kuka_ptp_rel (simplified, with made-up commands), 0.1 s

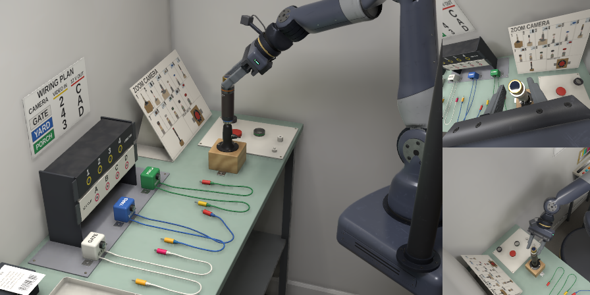R joints -9 21 94 47 35 112, 562 178 250, 50 51 -70, 71 -70 0, 47. Torso joints 406. Camera -671 1115 912, 70 -52 -49, -60 -80 0

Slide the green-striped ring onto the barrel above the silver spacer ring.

PTP_REL {A1 1.46, A2 -1.52, A3 1.14, A4 0.22, A5 1.25, A6 -1.02}
GRIP(50.4)
